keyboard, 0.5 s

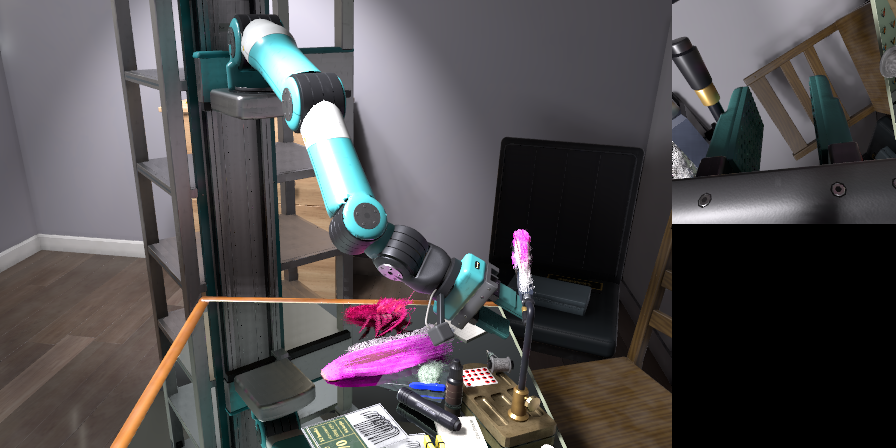R 256 414 727, 86 47 -18, -42 87 27, 36. Camera 547, 0 34 94, 100 1 0

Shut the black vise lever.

> a65 r16 w13
